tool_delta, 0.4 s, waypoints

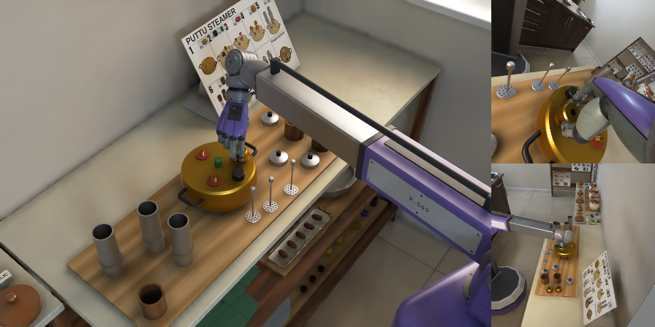R -25 1019 1058, 0 100 0, -18 0 -98, 34, tips 16 23 121, 23 72 123, 6 72 122, -9 30 75, -17 31 66. Base. Camera 1148, -1 71 70, 100 1 0

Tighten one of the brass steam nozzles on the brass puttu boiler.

R501501500500500593485t502521494i499491499m499485496r500498494l501500494 B500500500
